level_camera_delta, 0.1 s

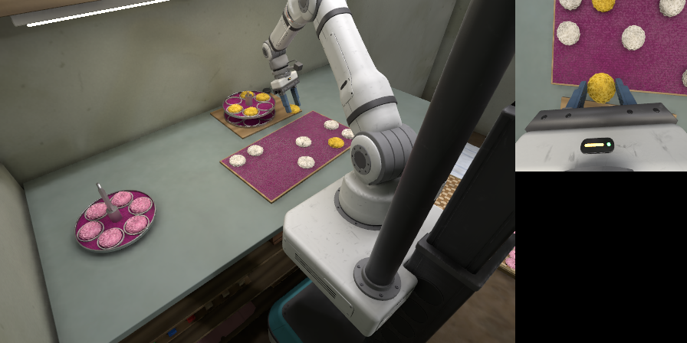R 117 581 1025, 32 91 -27, -63 0 -77, 52. Base. Camera 1469, -3 67 74, 100 4 0

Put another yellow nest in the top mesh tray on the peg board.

R455483525500515500498
